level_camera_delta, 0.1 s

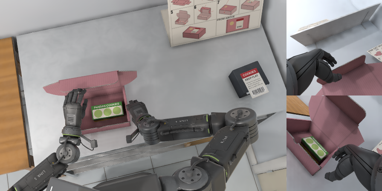R -41 1291 312, -12 99 6, -38 -10 92, 47, tips 12 8 105, 18 68 106, 4 69 105, -10 67 102, -22 66 92. L -205 1134 339, 23 51 83, 10 84 -54, 31, tips 12 -18 105, 17 -62 106, 4 -61 105, -11 -62 102, -23 -64 92. Base. Camera 1402, 0 96 29, 100 0 0

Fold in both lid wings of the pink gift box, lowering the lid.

R516479510498505509489t500506500i500495500m500494500r500496500l499500500 L481496477494498488503t500502500i500500500m499499500r500499500l500499500
